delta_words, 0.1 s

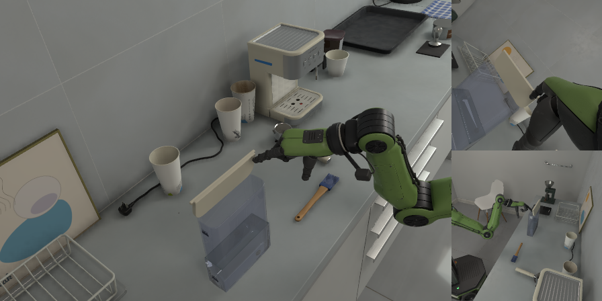R 57 608 685, -40 86 32, -89 -45 9, 73, tips 15 -12 123, 15 107 123, 6 44 74, -10 40 66. Camera 868, -7 62 78, 99 11 0

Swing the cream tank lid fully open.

R left 8 up 6 away 7 tipaway 0 close 1t500500500i500501500m500500500r500500500
